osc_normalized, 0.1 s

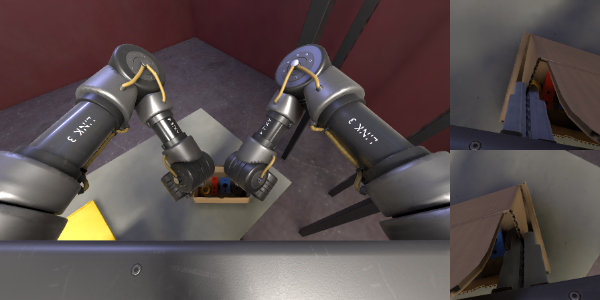R 398 -91 163, 47 0 -88, -6 -100 -3, 2. L 398 122 162, 48 0 -88, 6 -100 3, 2. Base. Head 0 56. Camera 122 0 764, 56 0 -83, 0 -100 0

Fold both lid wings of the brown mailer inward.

[-0.002, -0.001, -0.005, 0.000, 0.000, 0.000, 1.00, 0.000, 0.000, 0.000, 0.000, 0.000, 0.000, 0.99, 0.000, 0.000, 0.000, 0.000, 0.000]
